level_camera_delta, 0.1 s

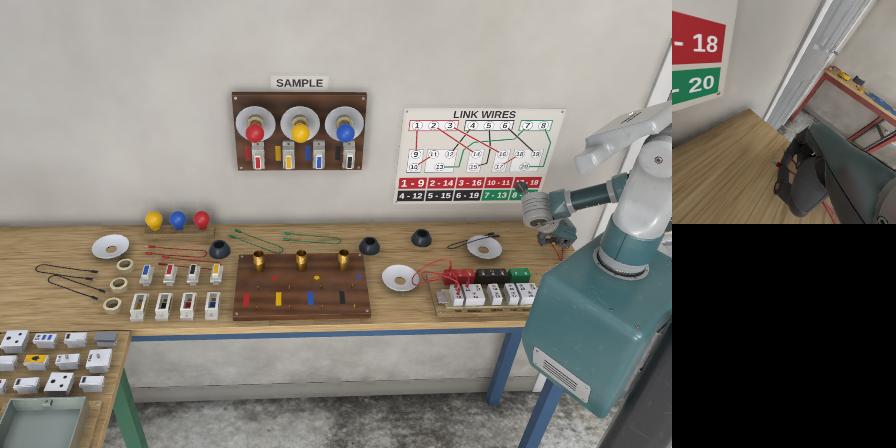R 627 1042 1237, 4 98 20, 95 -10 29, 0, tips 18 37 106, 19 52 108, 6 45 63, -10 42 56, -22 42 51. Base. Camera 1916, 2 63 78, 100 -3 0

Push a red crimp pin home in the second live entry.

R500500500500500500501t502513493i503487491m500500500r500500500l500500500 B500500500
